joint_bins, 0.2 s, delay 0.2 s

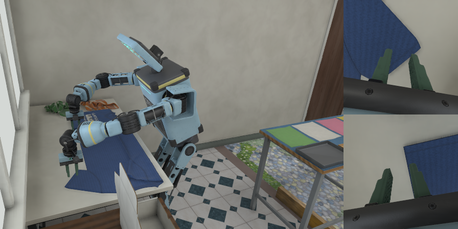R joints 99 39 -92 83 83 -80 -45, 555 -247 884, 0 1 -100, -100 1 0, 30. L joints 107 24 -110 51 101 -73 -64, 637 262 877, -1 0 -100, 100 0 -1, 30. Torso joints 461. Base. Camera 709 1538 1769, -40 -82 -40, -91 42 6

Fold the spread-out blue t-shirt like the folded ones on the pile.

124 132 127 136 124 131 133 104 122 122 130 115 128 129 122 104 128 128 128 128
